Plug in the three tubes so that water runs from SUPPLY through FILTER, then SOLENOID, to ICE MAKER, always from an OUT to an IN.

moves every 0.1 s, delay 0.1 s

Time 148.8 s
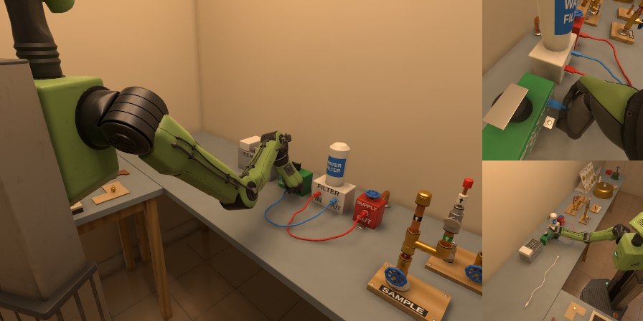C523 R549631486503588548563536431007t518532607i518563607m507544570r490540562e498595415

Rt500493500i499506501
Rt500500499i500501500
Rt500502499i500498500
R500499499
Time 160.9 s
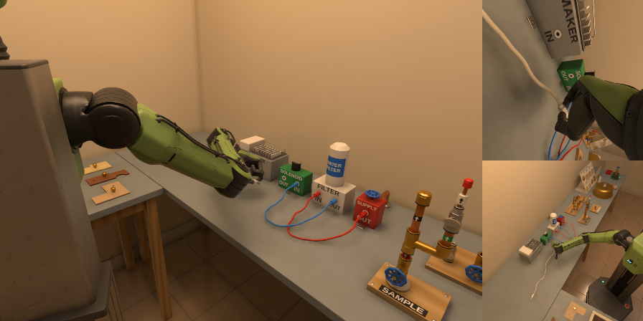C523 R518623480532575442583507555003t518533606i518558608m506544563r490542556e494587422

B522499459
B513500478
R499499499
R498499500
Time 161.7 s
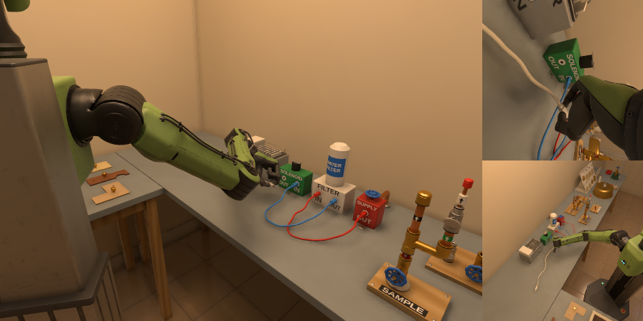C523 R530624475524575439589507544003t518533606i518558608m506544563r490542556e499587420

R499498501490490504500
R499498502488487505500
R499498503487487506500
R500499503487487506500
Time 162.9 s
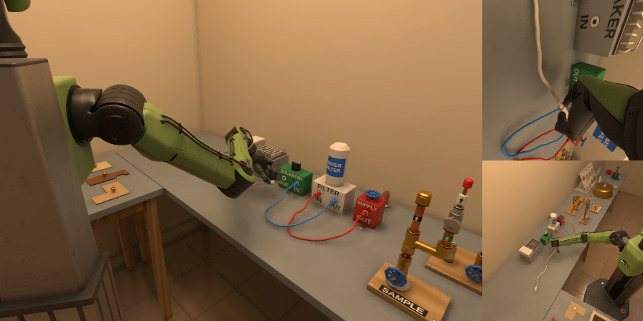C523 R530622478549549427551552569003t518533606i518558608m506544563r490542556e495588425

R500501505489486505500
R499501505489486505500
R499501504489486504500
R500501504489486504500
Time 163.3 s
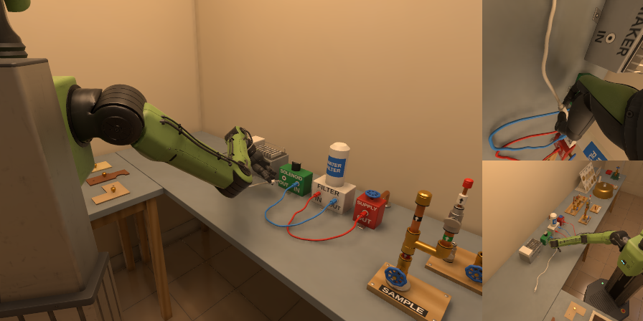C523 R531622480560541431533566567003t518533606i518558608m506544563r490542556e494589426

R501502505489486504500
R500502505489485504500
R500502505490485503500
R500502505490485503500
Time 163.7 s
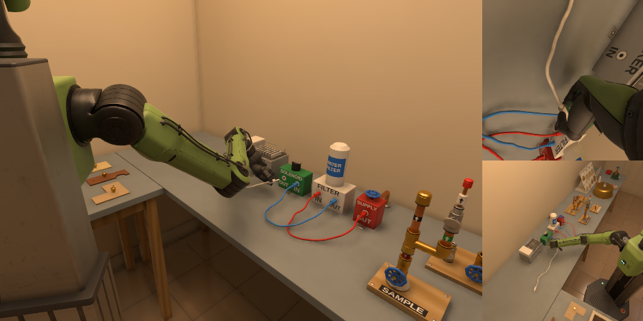C523 R531623482572534439515578561003t518533606i518558608m506544563r490542556e492590427

R501503505490485503500
R501503506490485503500
R502503506489484503500
R502503506489485503500
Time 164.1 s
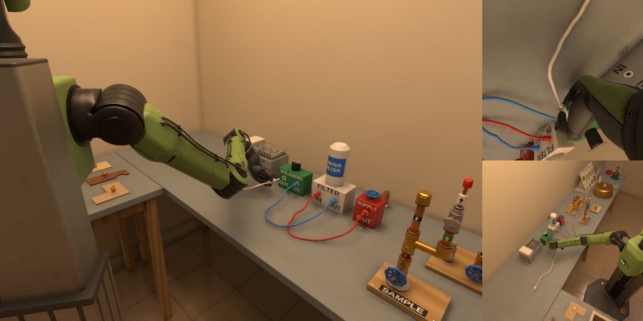C523 R532624485581529450501586552003t518533606i518558608m506544563r490542556e491591427

R502503506489485503500
R503504507489486503500
R504505508489486503500
R505505509489485503500
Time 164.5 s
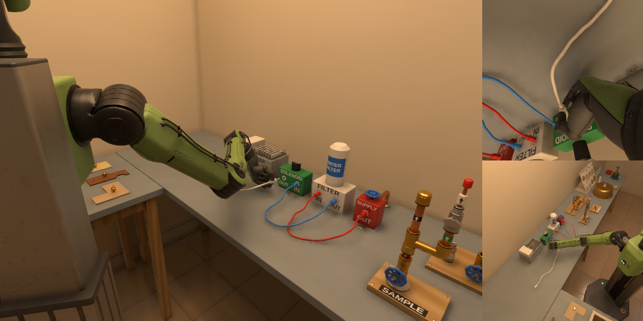C523 R534625488590526464487593535003t518533606i518558608m506544563r490542556e490591429

R507506511490486503500
R508507511494490503500
R509507510498495502500
R506504507500498501500
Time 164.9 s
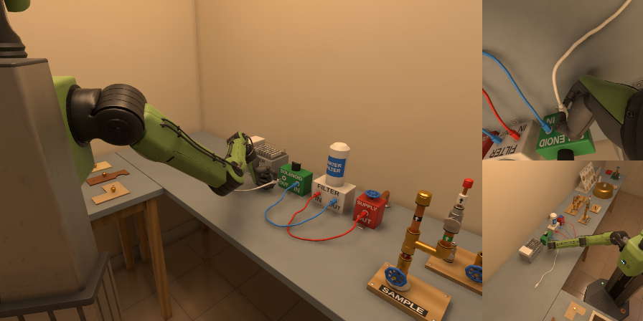C523 R537628493594526478478596519003t518533606i518558608m506544563r490542556e488590432

hold
hold
hold
R500500500500499500500
R502500502500497499500
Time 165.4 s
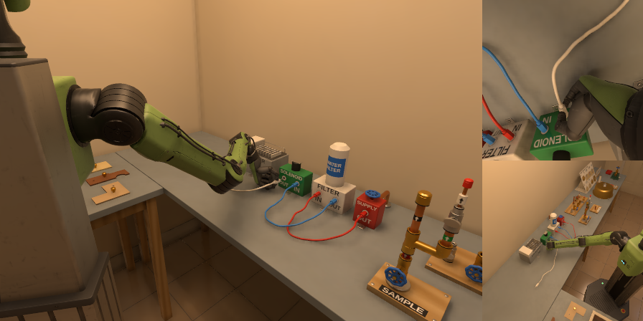C523 R538629494594527479477595519003t518533606i518558608m506544563r490542556e488590433

R504500504500495499500
R505499504
R504499503
R504500504501499500500
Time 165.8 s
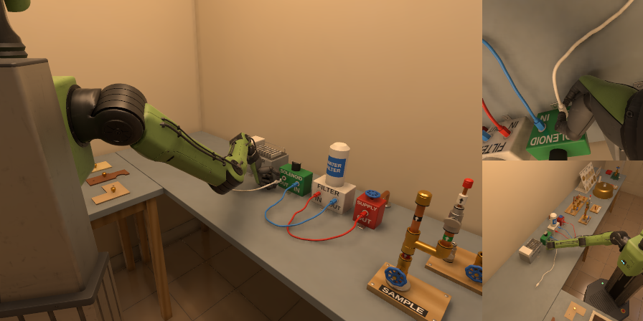C523 R540629496595526484477596518003t518533606i518558608m506544563r490542556e488590433

R503500504
R502499502
R501499501
hold
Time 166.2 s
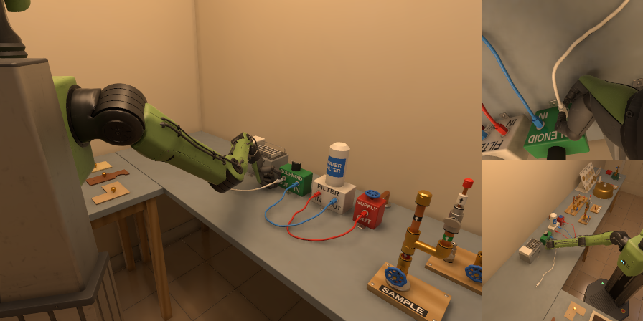C523 R541629497595526485477595518003t518533606i518558608m506544563r490542556e488589433

R500500500
Rt499506497m500501499r500501500
hold
hold
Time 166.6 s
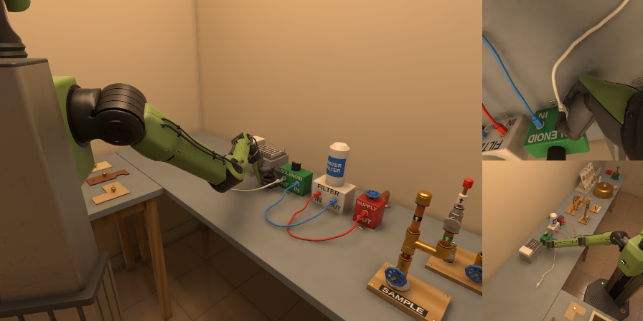C523 R541629497595526485477595518003t518533606i518558608m506545563r490543556e488589433

hold
Rt500508496i502491496
R501500501t501513492i503487492m500500501
R502500502t501516491i503484491
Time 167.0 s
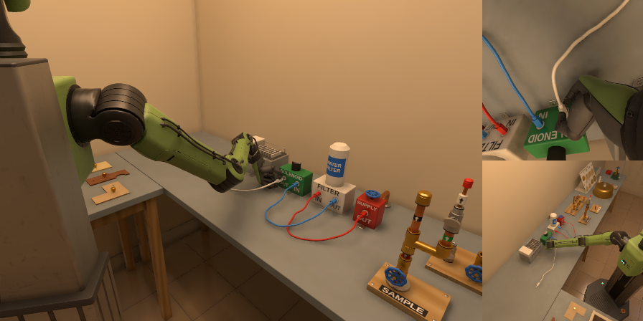C523 R541629497595526485477595518003t518533606i519558608m506545563r490543556e488589433

R502500502500501501500t501517490
R503499503t501519489i504482489
R504499503t501522486i504479486m500500499
R504499504501499500500t502525483i505477483
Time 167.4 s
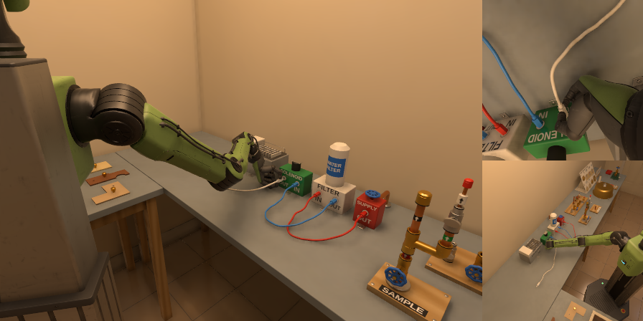C523 R542629498595527484476595519003t518533607i519558608m506545563r490543556e488588435

R505499504t503528480i506474480
R506500504t504530477i507472477
R505499504t504532473i507470473
R504499504t504532473
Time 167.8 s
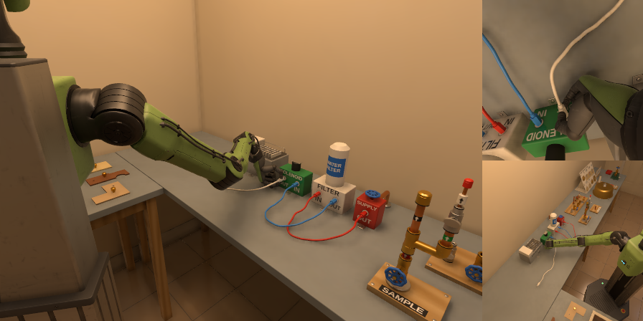C523 R543629499595527485476595519003t518534607i518558608m506545562r490543556e488588435

R505499504501500501500
R505500504t503530474
hold
R504500503
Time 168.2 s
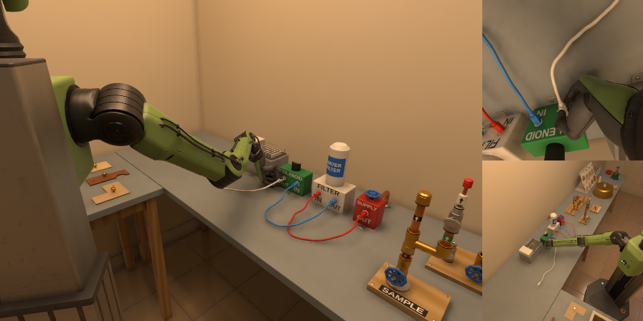C523 R544629499595528485475595519001t520536606i519560608m506545562r490543556e488587436

hold
Rt502528477i508467472
R502501501500500500500
hold
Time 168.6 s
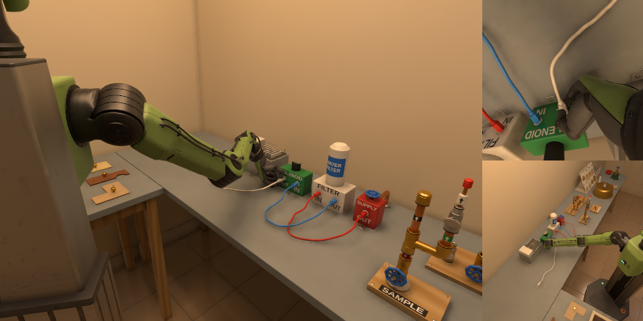C523 R544628499595528485475595520001t520537605i518561608m506545562r490543556e488587437

hold
hold
hold
R499501499t500516490i504480488
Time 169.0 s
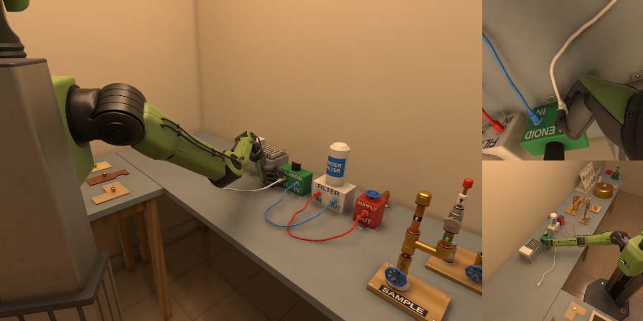C523 R544628500595528485475595520001t520537605i518561608m506545562r490543556e488587437

R496501497500501500500t499500500i500499500
R496502496500506502500t500499500i500502500
R497501496501510503500t501498499i500504500
R497500497501513504500t501497499i499505500
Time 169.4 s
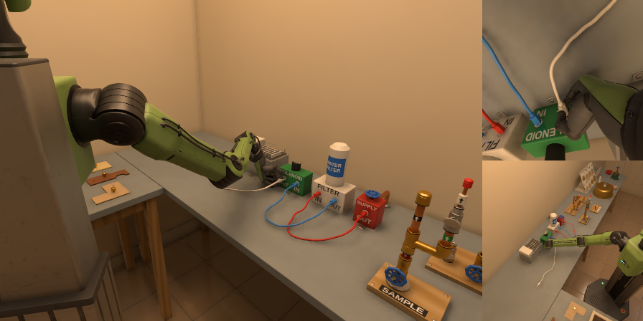C523 R543629499594529482475595520003t519534606i518560609m506545562r490543556e488587437

R498500498501513505500t500494501i499505500m500499503r500499502
R500501498501513505500t499495500i500502499m500499506r500499505
R499501497501513504500t498497500i500500499r500499505
R496500496500508502500m500500506r500499506
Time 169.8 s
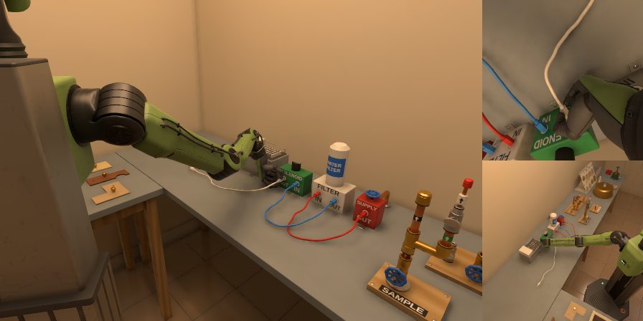C523 R543630497586535463474592527011t519529606i518566608m506544567r490542559e486582444

R494500495499503500500m500500506r500499505
Rm500499505r500499504
Rt500500501
hold
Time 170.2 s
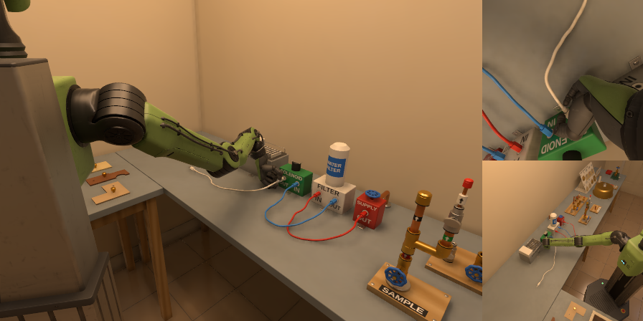C523 R541630495584536459474592528010t518529606i517565608m506543574r490541566e485583444

hold
Rt500505500i501495500
hold
Ri501495500
Rt500502500i500495500
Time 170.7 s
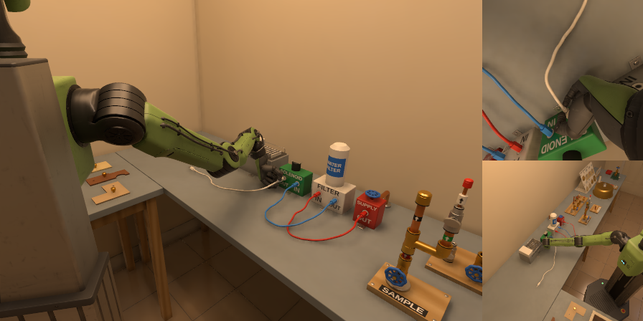C523 R541630495584536459474592528004t518533607i518561608m506543574r490541566e485583444

Ri500495500
Rt500502500i500495500
Rt500503500i500499500
Rt500503497i501495497
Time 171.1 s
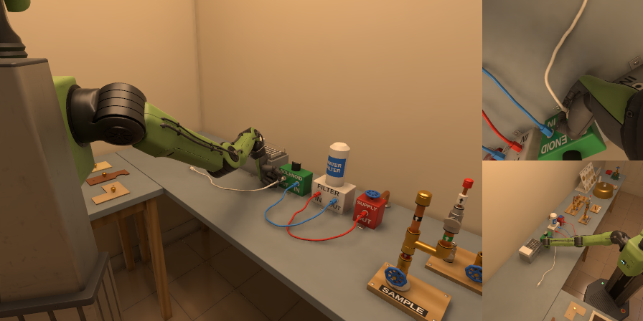C523 R541630495584536459474592528000t518535607i518557608m506543574r490541566e485583444

Rt501513492i503487491m500500498r500500498
Rt503521486i505479485m500500497r500500497
R501499500t503523484i505478483m500500497
R502499502t503521487i505480486m500500497r500500497
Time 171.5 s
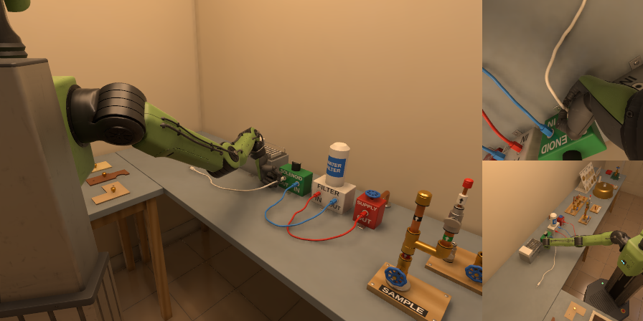C523 R541630495584536459474592528000t518537604i519554606m507543571r490541563e485583444

R503499502t502517490i504483490m500500497r500500497
Rm500500497
R503499502t502520487i504480487m500500497r500500497
Rt503523484i505478484m500500497
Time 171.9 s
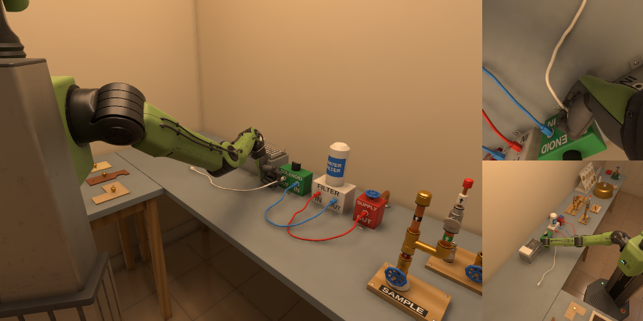C523 R541630495584536459474592528000t519538605i519554606m507543568r490541560e485582444

R503499502501500500500t503526481i506476481m500500497r500501497
R504498503t504529477i507473476m500500497
R507498503m500501498r500501498
R509497504r500501499
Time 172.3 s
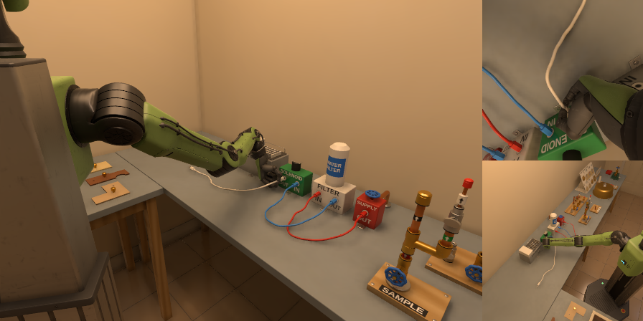C523 R541630495584536459474592528000t519539604i519555605m507543564r490542557e485582444

R510497506502500501500i507472477m500501499r500501499
R511498508
R510498508
R508498507502500500500
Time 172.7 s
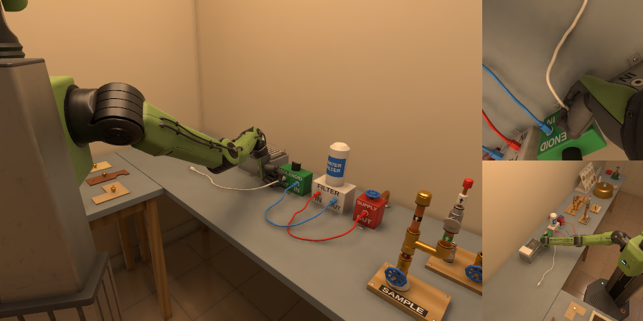C523 R543629495583537459473592528000t519540603i519555605m507544563r490543556e485580446

R508498507
hold
hold
R505498503501501499500
R504499500500501498500
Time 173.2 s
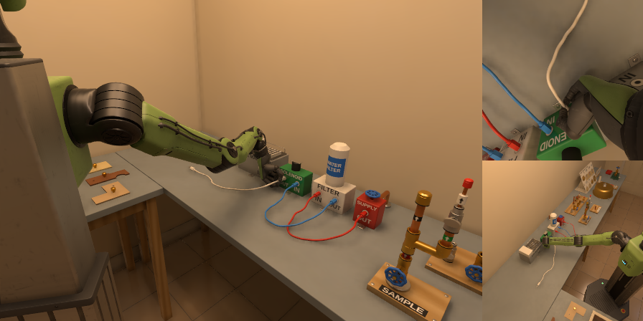C523 R543629495584538460472592528000t519540603i519555605m507544563r490543556e485580446

R506498502500501499500
R508498504501501501500
R509497505
R510497505
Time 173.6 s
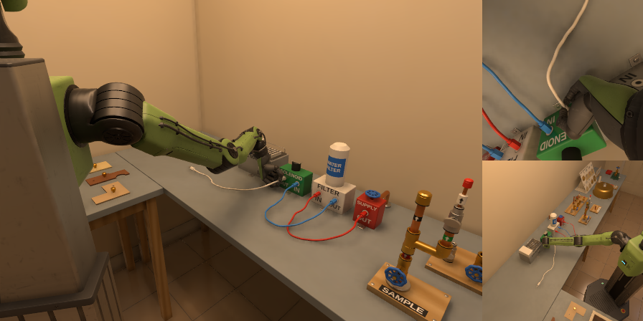C523 R543629495583537459472592528000t519540603i519555605m507544563r490543556e485581446

R510499505
R509499506503501500500
R508498507
R507497507
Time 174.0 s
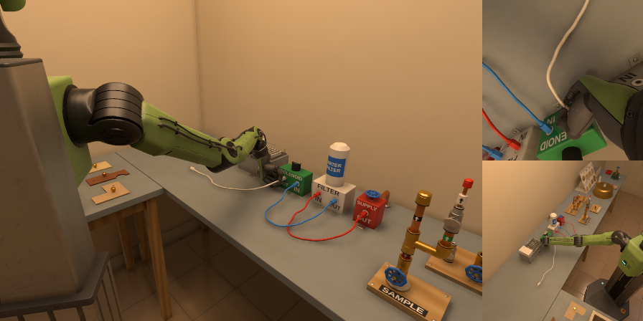C523 R543629495583538460472592528000t519540603i520555604m507544563r490543556e485580446

R508497506
R510496505502501499500
hold
hold
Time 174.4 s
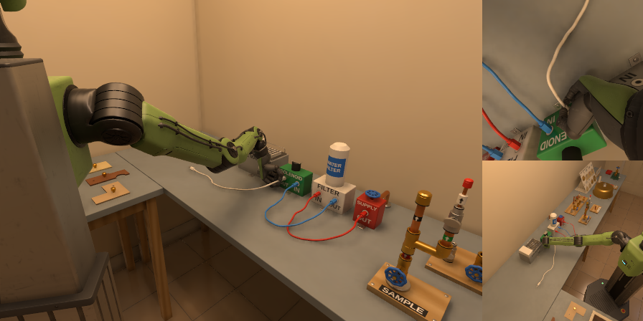C523 R543629495584537460472592528000t519540603i520556604m507544563r490543556e485580446

R506496502501501499500
R503497500500502499500
R501497498500502499500
R499497497500502498500
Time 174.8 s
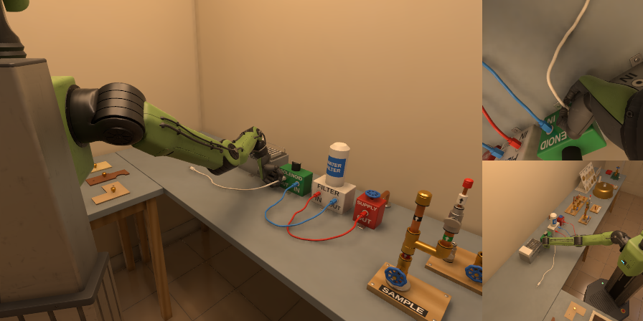C523 R543629495584536459474593527000t519541603i519556605m507544563r490543556e486581445

hold
R499498497m500501500
Rt504525479
hold
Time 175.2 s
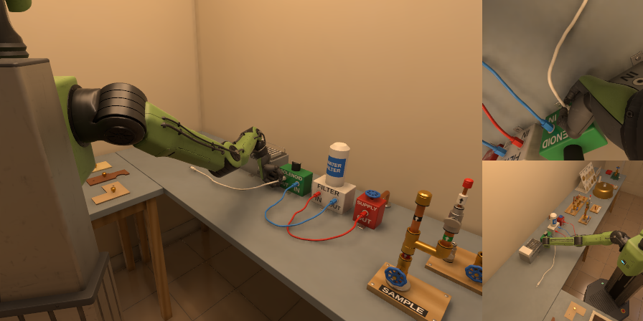C523 R543629495584535458475593528000t519542603i519556605m507545563r490543556e486582443

hold
Rt504525480i507471479
Rt502516489i504480488m500499503r500499502
R497498499t500499500i501497499m500499506r500499505
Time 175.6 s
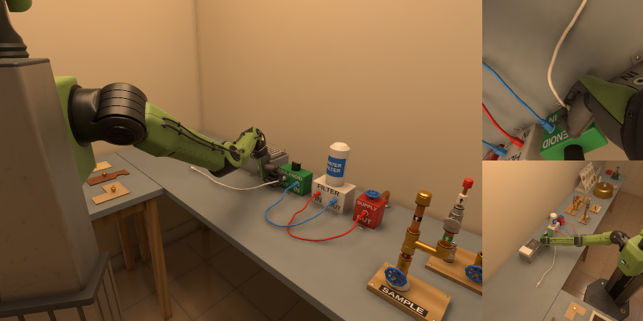C523 R543629494584535458475593528000t519541603i519556605m507545563r490542556e486582443

R496497499t499487503i499510502m500498508r500496507
R493495500502499498500t499484504i498512502m500500506r500498507
R490491503505498496500t499485504i497513502m500500506r500499506
R490490502507496493500t499494500
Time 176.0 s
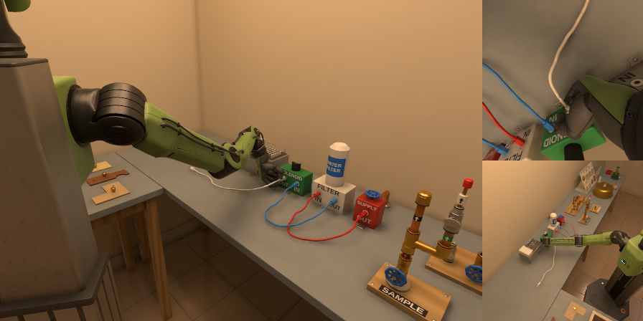C523 R541626495585534460478593531014t517527608i517568608m507544572r490539565e487584441

R493487500510494490500i500501500
R496480495511492488500t500501499i500498500
R498474491510491487500
R500475489508491488500
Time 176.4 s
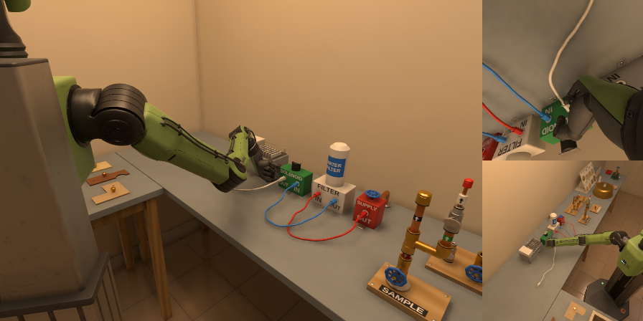C523 R539618494594523474489590542015t517526607i517568608m507544574r490540566e493588428

R501480490506492489500
R502488494504495494500
R501495498501498498500
hold
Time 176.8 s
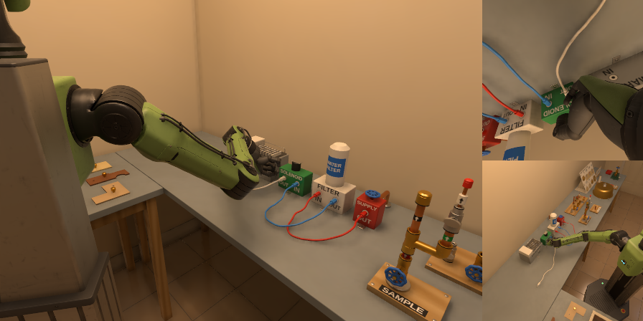C523 R539613492597515483495588547015t517526607i517568608m507544574r490540566e499587420

R500500500
hold
hold
R500500499500500500500
